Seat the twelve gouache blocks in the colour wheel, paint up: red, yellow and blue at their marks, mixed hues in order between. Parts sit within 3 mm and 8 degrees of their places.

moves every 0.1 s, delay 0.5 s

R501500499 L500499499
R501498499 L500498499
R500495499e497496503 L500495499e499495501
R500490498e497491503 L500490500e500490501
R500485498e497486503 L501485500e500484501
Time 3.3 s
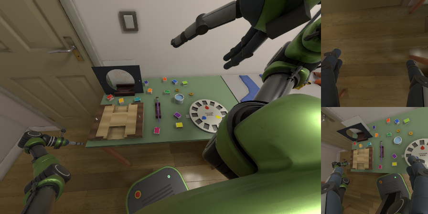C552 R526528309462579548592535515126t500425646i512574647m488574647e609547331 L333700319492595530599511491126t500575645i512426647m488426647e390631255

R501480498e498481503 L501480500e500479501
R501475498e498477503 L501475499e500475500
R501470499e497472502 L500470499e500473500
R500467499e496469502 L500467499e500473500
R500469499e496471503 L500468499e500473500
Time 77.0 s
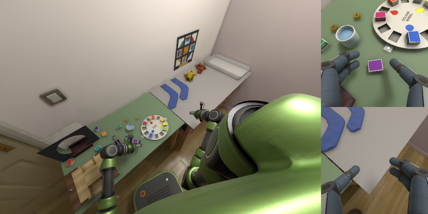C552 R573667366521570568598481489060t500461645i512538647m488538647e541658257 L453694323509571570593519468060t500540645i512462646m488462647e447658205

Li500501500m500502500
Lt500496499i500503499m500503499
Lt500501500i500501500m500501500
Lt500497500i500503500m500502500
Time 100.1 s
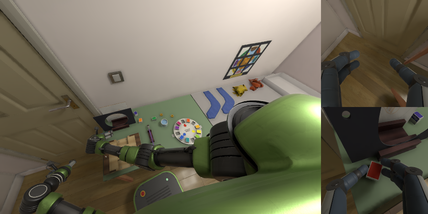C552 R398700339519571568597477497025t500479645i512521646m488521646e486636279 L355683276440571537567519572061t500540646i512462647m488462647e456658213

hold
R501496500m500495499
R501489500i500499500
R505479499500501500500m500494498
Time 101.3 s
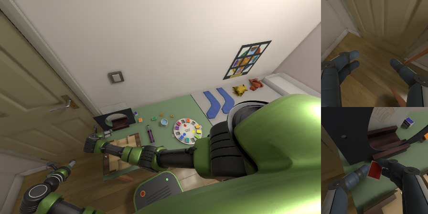C552 R403690337520571568597477495019t500482645i512515645m488520646e493642277 L355683276440571537567519572061t500540646i512462647m488462647e456658213

R569500494501512499500
R569500501500512500500
R568499509500513500500
R565500518500513500500
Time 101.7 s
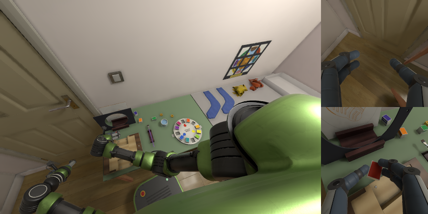C552 R423688331527571565596477485019t500482645i512515645m488520646e508651273 L354683276440571537567519572061t500540646i512462647m488462647e455658213

R561499527500513499500
R556500536500513499500
R551499544500513499500
R545500550501512500500
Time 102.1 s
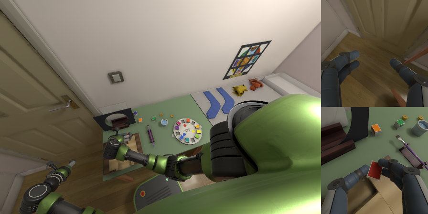C552 R445688331535571561593477472019t500482645i512515645m488520646e525656270 L354683276440571537567519572061t500540646i512462647m488462647e455658213

R541499555501511500500
R536500559501510500500
R532499562500510500500
R529499563500509500500
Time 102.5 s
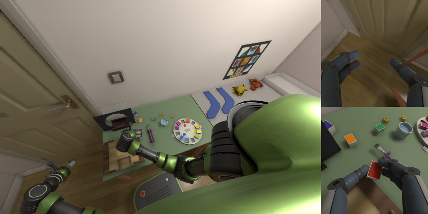C552 R462688339543571555589477461019t500482645i512515645m488520646e532658269 L354683276440571537567519572061t500540646i512462647m488462647e455658213

R526499564500509500500
R524499564501508500500
R522498565501508500500
R521499563501508500500
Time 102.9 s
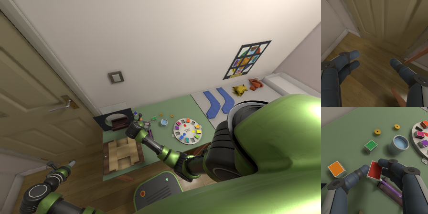C552 R476688360550571549582477448019t500482645i512515645m488520646e532657273 L354683276440571537567519572061t500540646i512462647m488462647e455658213

R519499560501507500500
R516502550500506500500
R511508537500504500500
R507516523
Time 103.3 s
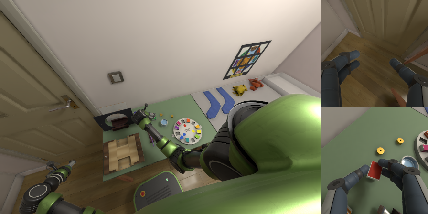C552 R485688380555571543577477440019t500482645i512515645m488520646e527655283 L354683276440571537567519572061t500540646i512462647m488462647e455658213

R504525511
R502525504
hold
hold
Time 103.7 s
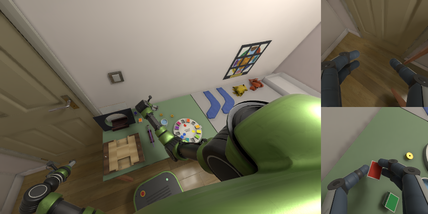C552 R490689398559571539572476435019t500482645i512515645m488520646e522650295 L354683276440571537567519572061t500540646i512462647m488462647e455658213

R501501499
R501500499
hold
R501500499
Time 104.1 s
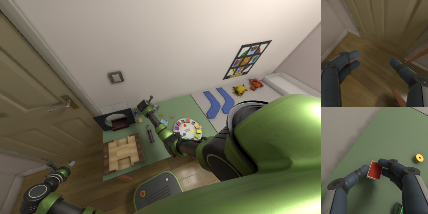C552 R491697401559571539571476434019t500482645i512515645m488520646e521649297 L354683276440571537567519572061t500540646i512462647m488462647e455658213

R500504499
R500507499
R500509500
R500507500
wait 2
